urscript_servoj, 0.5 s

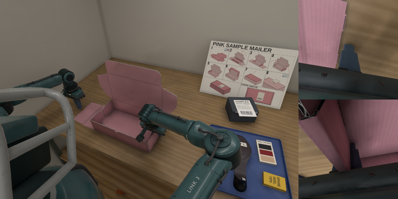R joints 102 20 -107 97 79 -72 80, 512 -46 19, 35 -1 -94, 1 100 -1, 9. L joints 105 62 -111 77 98 -84 12, 502 449 24, 0 0 -100, 2 100 0, 0. Torso joints 302. Base. Camera 22 -297 695, 66 38 -64, 45 -89 -6
servoj([1.7801, 0.3521, -1.8705, 1.6949, 1.3816, -1.2591, 1.4001]) # right
rq_move(234) # right
servoj([1.8269, 1.0868, -1.9395, 1.3395, 1.7154, -1.4600, 0.2025]) # left
rq_move(255) # left
set_torso([0.302])
set_base([0.000, 0.000, 0.0000])

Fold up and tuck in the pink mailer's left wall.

servoj([1.7645, 0.3353, -1.8991, 1.6958, 1.3376, -1.2509, 1.4362]) # right
rq_move(255) # right
servoj([1.7906, 1.0825, -1.9396, 1.3298, 1.7100, -1.4264, 0.1989]) # left
set_torso([0.300])
set_base([0.000, 0.000, 0.0004])
